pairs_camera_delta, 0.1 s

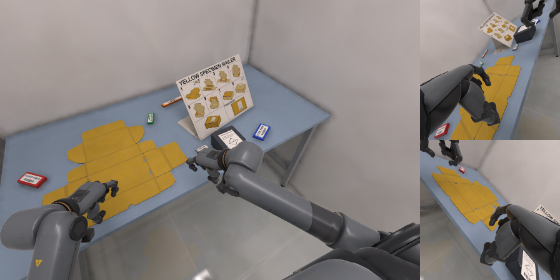R -24 115 682, -13 60 79, -77 -56 30, 25, tips 17 18 108, 27 75 109, 6 44 75, -13 41 67. L -307 193 604, 3 55 83, -12 83 -55, 25, tips 17 -18 107, 26 -74 109, 6 -44 75, -13 -40 67. Base. Head -22 46. Camera 1498, 0 -69 -72

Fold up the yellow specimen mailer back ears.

R: position x=+2 y=+0 z=+0 rotation rx=+0.0 ry=-0.1 rz=+0.1 grip=+1 thumb thumb_x=+0 thumb_y=+0 thumb_z=+0 index index_x=+0 index_y=+0 index_z=+0 middle middle_x=+0 middle_y=+0 middle_z=+1 ring ring_x=+0 ring_y=+0 ring_z=+0 | L: position x=+1 y=+0 z=-1 rotation rx=-0.1 ry=-0.1 rz=+0.1 grip=-1 thumb thumb_x=+0 thumb_y=+0 thumb_z=+0 index index_x=+0 index_y=+0 index_z=+0 middle middle_x=+0 middle_y=+0 middle_z=+0 ring ring_x=+0 ring_y=+0 ring_z=-1 | base forward=+39 left=-1 turn_left=-4.4 | head pan=+0.1 tilt=+0.0
